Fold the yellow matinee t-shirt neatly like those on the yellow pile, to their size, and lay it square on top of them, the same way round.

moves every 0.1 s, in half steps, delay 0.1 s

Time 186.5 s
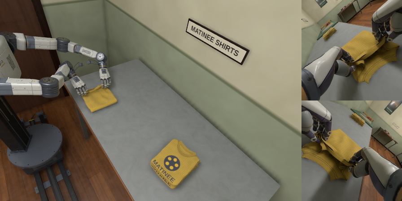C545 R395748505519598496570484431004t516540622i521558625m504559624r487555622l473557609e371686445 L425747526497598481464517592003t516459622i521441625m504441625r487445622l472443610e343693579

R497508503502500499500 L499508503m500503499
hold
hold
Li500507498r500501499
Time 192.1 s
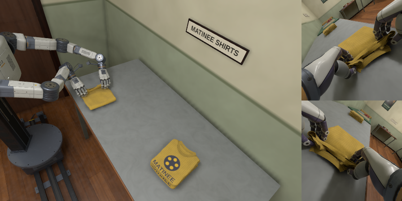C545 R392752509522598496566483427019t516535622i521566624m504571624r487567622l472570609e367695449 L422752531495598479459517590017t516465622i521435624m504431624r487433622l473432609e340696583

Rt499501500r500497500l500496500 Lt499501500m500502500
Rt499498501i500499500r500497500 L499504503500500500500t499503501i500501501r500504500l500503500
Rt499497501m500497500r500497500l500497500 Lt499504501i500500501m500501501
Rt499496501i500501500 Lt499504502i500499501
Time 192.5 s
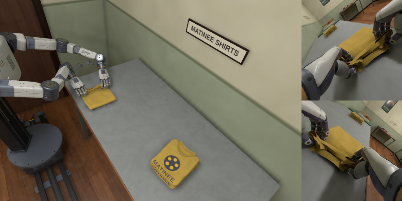C545 R392752510522597495567481428017t516534622i521564624m504569625r487564622l472565609e367695450 L422752531496598478460518590017t516466623i521436625m504433624r487436622l472435609e340697583

Rt499496501 L501504502t499502501r500503499l500501500
Rt499496501m500499500 Lm500501500l500502500
Ri500501501 L501504502i500501500m500502500r500503499
Rt499497501
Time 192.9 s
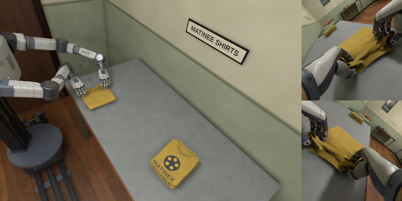C545 R392752510522597495567481428021t516531623i521565624m504568625r487563622l472564609e367695450 L422752531496598478460518590020t515469624i521436625m504433625r487438622l472437609e340697583

hold
Rr500499500 Lr501502500
R500504500500498500500m500498500
R499506503497498499500t500503499i500498499m500497500 L499506503497502499500t500501500i500499500r500501500l500499501
R497506503493498498500t500505499r500499500 L497506505496502495500m500502500r500497500l500496500
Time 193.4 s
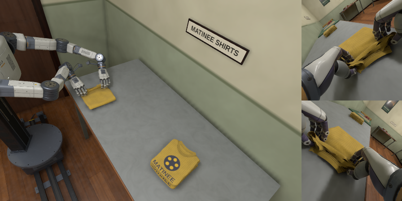C545 R392752510522597495567481429022t515530624i521565625m504568625r487562622l472564609e367694450 L422752531496597478461519590019t515470624i521436625m504434625r488439622l472438609e339697583

R497506505491496497500t501509498i500496499m500496500l501499500 L495508506494502494500t500497500i500502500m500501500r500502500l500501500
R497506505491496497500t501511497i499495499m500495499e496488520 L495506506491504492500t500492498i500504499m500502499
R497506505491496497500i499495499r500499500 L497506505491504492500t500488497i500507498m500503499
R497506505491498497500t500507498i500495499m500495499r500498500l500499500e496484522 L497508505494504494500t500488496i500507498m500504499
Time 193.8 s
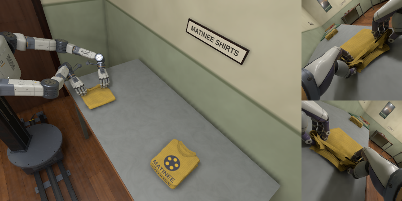C545 R391752510525596488568474432011t517538622i521562624m504566625r487562622l473563609e366693454 L421752532501596472464526590013t516465623i521438625m504435625r487439622l472438609e337699584

R497506505489498497500 L497506505494502494500e494508506
R497506505489496497500i500495499l500499500e495486523 L498506507491502492500l500501500
Rt499505499m500496499r500499500l500499500 Lr500502499
Rr500499500l500498500 Li499506498
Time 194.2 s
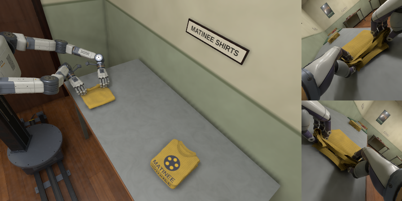C545 R391753511528594482569467435009t517539622i521562624m504564625r487560622l473562609e365690458 L421753532506594468467532589008t516461622i521439625m504436625r487440622l472439609e335701585

Ri500495499m500496499r500498500
R500506500500500500500t500505498
Ri500494498m500496499l500499500
Lt500494498
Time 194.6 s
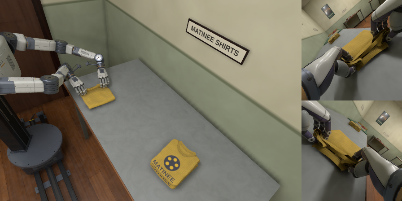C545 R391753511529594482569467435008t517540622i521561625m504563625r487559622l473560609e365690458 L421753532506594468467532589008t516461622i521439625m504437625r487440622l472439609e335701585

hold
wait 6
R500498500501500502500 L502498499
R501492497e505486496 L502492499
R503486497e507478496 L504484499503500501500
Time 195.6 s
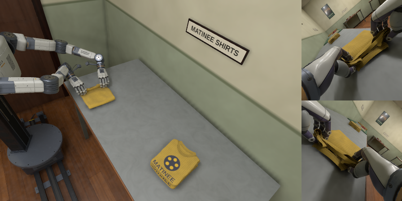C545 R391752511528594482569467435006t517540622i521561624m504562624r487558622l473560609e366689458 L421752532505594468467532589007t516461622i521440625m504437625r487441622l472439609e335701586

R503480497503500501500t499503499i500496499e508476493 L503478497m500502499
R503474495503500503500t499499501i500498500m500500501e510476491 L505474494503500501500r500501500
R503472495t499497501i500499500e510474491 L503474495
R503472495503500501500t499498501r500499500l500499500e510474491 L504472492503502501500
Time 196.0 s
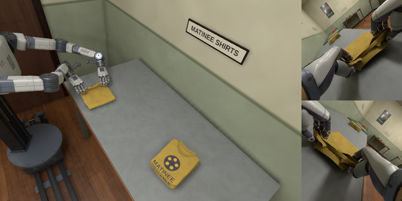C545 R391747510527595484570469435008t516538623i521561625m504562625r487558622l473560609e368684456 L422747531505595469467530589006t516460622i521440624m504438624r487441622l472439609e336698586

R505472494503502501500t499501500i500498500m500499500r500498500e509474489 L505470494
R505470494e507476489 L505470494501500502500
R503472495501500502500l500499500e507474489 L503472495503498503500
R503474495503500501500i499497500m500499500e507476489 L503474495
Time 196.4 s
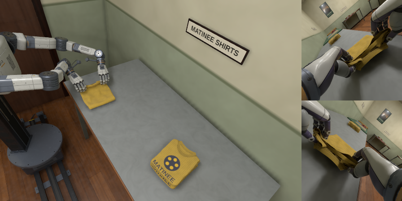C545 R392741509526595485569471434008t516537623i521560625m504561625r487556622l472559609e369678455 L422741530503596471467528590006t516460622i521440624m504438624r487441622l472439609e338694587

R503476497503500501500r500499500l500499500e507480487 L503476497
R503480497m500498499l500499500e504486492 L503480497
R501484497501500502500t500503499i500497499l500499500e504486492 L501484497501500502500
Rr500499500l500499500
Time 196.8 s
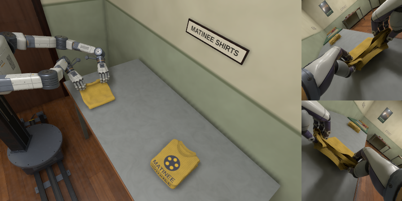C545 R393737508525596487570473434007t516537623i521559625m504560625r487556622l472558609e370675453 L423737530502596472466527590006t516460622i521440624m504438624r487441622l472439609e338692587

L500496500
R500500500
Rt500503500
L502500499
R503494497 L503494495502500499500
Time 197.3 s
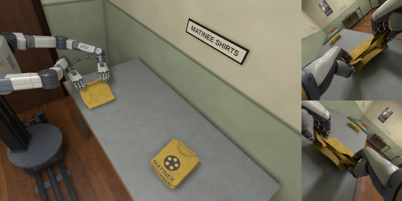C545 R393736508525596487570473434007t516537623i521559625m504560625r487555622l472557609e370675453 L423736530502596472466527590006t516460622i521440624m504438624r487441622l472439609e339692587

R506486492503500501500i500497499m500498500r500499500l500499500 L506486492
R509478489 L507478489503502501500
R508474487503500501500t500503499 L508476487503500503500
R510472486503500503500t500504499 L510472484503500503500
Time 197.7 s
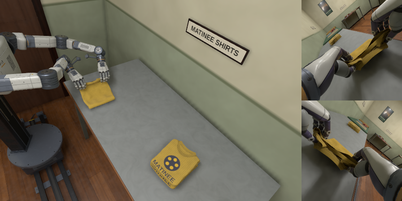C545 R394733506524596488570474433006t516538624i521559625m504559625r487554622l472556609e372672450 L424733528501596473466526591006t516460622i521440624m504438624r487442622l472439609e341690585

R510470484505500503500 L510470486505500503500
R512466484505500503500 L512466486505500503500e519470486
R511464482505500503500i500496499l500499500 L514464483505500503500
R512464484505500503500r500499499 L513462481503500503500
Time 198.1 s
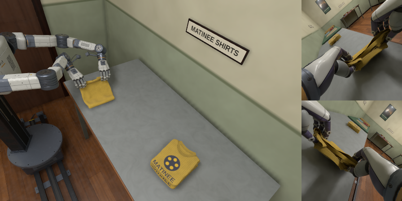C545 R396726503522597491570478433006t516538624i521559625m504559625r487554622l472556609e373668444 L426726525499597476466522591006t516460622i521440624m504438624r487442622l472439609e344684582

R512462484503500503500e503446476 L511462482505500503500
R512460484503500503500e500428479 L512458484505500503500
R512458484505500503500t500505499m500498500e498434480 L512460484505500503500
R510460484506500505500t500504499e497444476 L510460484505500503500
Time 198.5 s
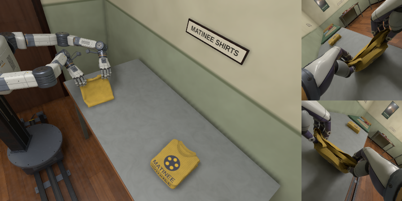C545 R399718500520598494571481432006t516538624i521558625m504559625r487553621l472555609e374657439 L429718521497598480465518592006t516460622i521440624m504438624r487442622l472439609e348679578

R512460484e493444479 L512460484505500503500
R512460484503500503500t500505498i500495499m500498499r500499500l500499500e491444484 L510462486503500503500
R510462486503500503500e489446485 L508462487503500503500
R508462487505500503500e492458480 L509462489505500503500
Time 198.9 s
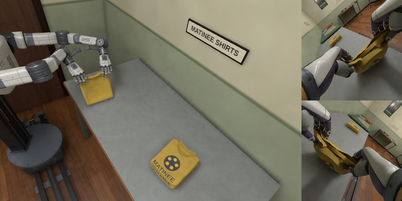C545 R401710497518598497571485431005t516538624i521558626m504558625r487553621l472555609e372645435 L431710518495598482465515592006t516460622i521440624m504438624r487442622l472439609e351673574

R507464489505500503500e495474478 L509464489505500503500l500501500
R507468489503500503500e496482480 L508466487
R507470489503500503500 L507470489503500501500
R506472492 L506472492503500501500
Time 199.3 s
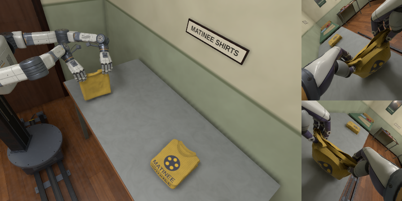C545 R402703494516599500572489431005t516537624i521558626m504558625r487552621l472554609e371641431 L432703516494599485465512593006t516460622i521440624m504438624r487442622l472440609e353669569

R506474492503500501500 L505474494503500503500
R505478494 L504476492
R503480495503500501500 L505482494503500501500
R501488497 L503490497
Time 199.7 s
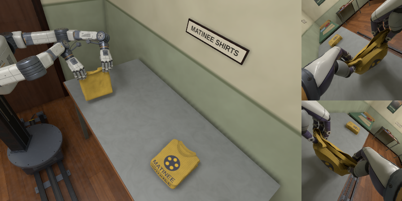C545 R403698493515599502572491431005t516537624i521558626m504558625r487552621l472554609e370639429 L433698515492599487464509593006t516460622i521440624m504438624r487442622l472440609e355665565

hold
hold
hold
hold
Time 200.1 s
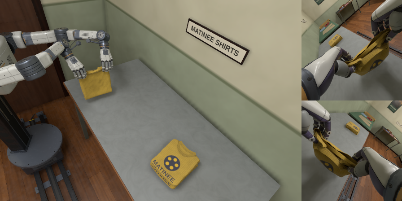C545 R403697493515599503572491431005t516537624i521558626m504558625r487552621l472554609e370638428 L434697514492599488464509593006t516460622i521440624m504438624r487442622l472440609e355665565

R500500500
hold
hold
hold
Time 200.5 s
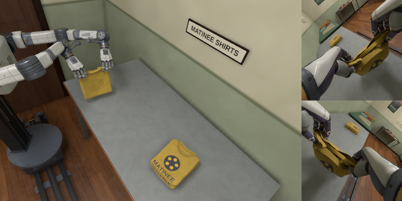C545 R404697493515599503572491431005t516537624i521558626m504558625r487552621l472554609e370638428 L434697514492599488464509593006t516460622i521440624m504438624r487442622l472440609e355665565

hold
hold
hold
hold
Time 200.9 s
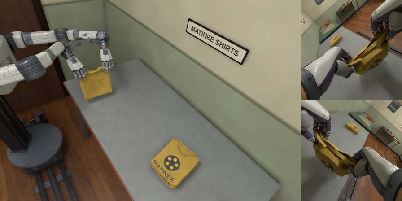C545 R404697493515599503572491431005t516537624i521558626m504558625r487552621l472554609e370638428 L434697514492599488464509593006t516460622i521440624m504438624r487442622l472440609e355665565

hold
hold
hold
hold
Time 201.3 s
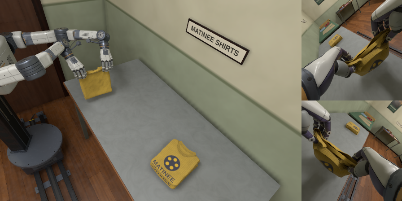C545 R404697493515599503572491431005t516537624i521558626m504558625r487552621l472554609e370638428 L434697514492599488464509593006t516460622i521440624m504438624r487442622l472440609e355665565

hold
hold
hold
R501498496500496500500 L498496501500496500500
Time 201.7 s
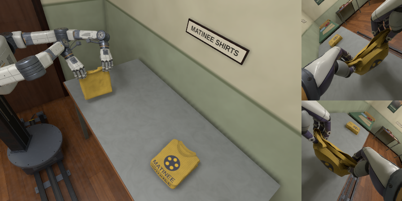C545 R404697493515599503572491431005t516537624i521558626m504558625r487552621l472554609e370638428 L434697514492599488464509593006t516460622i521440624m504438624r487442622l472440609e355665565

R500496494500492500500 L494494502500494500500
R501494491500490500500 L492494502500490500500
R501494489501488502500 L490494501503488501500
R500494487503488501500 L490494503503486501500
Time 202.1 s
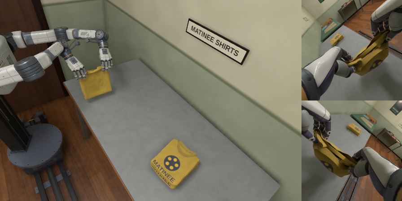C545 R404696491514599504576492436005t516537624i521558626m504558625r487552621l472554609e370638424 L432696515492599488458508591006t516460622i521440624m504438624r487442622l472440609e353665569

R502494487503486501500 L490492501500486500500
R502492487500484500500 L488494502500484500500e485492532
R502492487500482500500 L485494505501482502500e480488536
R502490487501480502500 L484492503501482502500
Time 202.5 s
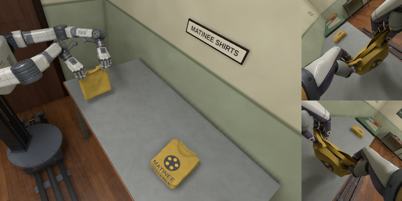C545 R404695489513599506583492445005t516538624i521558626m504558625r487552621l472554609e370637418 L430695515493599488448507585006t516460622i521440624m504438624r487442622l472440609e350663576

R503490484501480502500 L484490501501480502500
R503492484503480501500t499505499 L484490501501480502500
R505490484503480501500 L482488502500480500500
R505490484501478502500 L480490502501478502500
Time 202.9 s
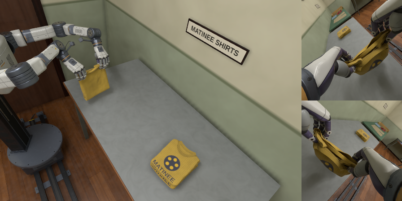C545 R405693486511599509590494457005t516537624i521558626m504558625r487552621l472554609e369637410 L426693516494599487436506577006t516460622i521440624m504438624r487442622l472440609e346661582

R505490484501476502500m500498499 L479490500501478502500
R506488486501476502500t499506498 L481490500501478502500
R506488486501478502500e488498462 L480490498501478502500
R508488485503478501500e486498462 L479490498501476502500e481474519
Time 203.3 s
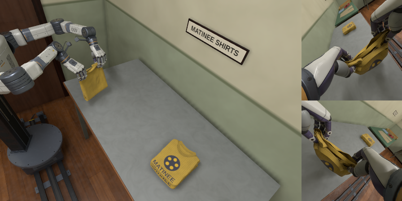C545 R406691483508599511596495473005t516538624i521558626m504558625r487552621l472554609e367637402 L422691516495599487424505565006t516460622i521440624m504438624r487442622l472440609e342658587

R506490486503476501500 L477488499501476502500
R506490486501476502500 L479488498501476502500
R507490487501478502500 L478490496501478502500
R509494489501478502500 L478494496501478502500
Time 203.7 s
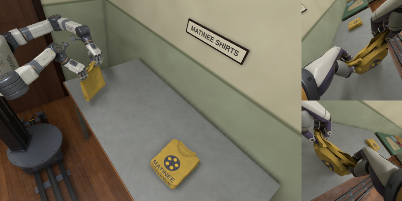C545 R407688480505599513599497490005t516538624i521558626m504558625r487552621l472554609e365638394 L418688515496599487414504551006t515460622i521440624m504438624r487442622l472440609e338653590

R509496489500478500500 L478496496501478502500
R507498489500478500500 L480498496501478502500
R507500489501478502500 L479498494501478502500
R508500491501478502500 L479500494501480504500
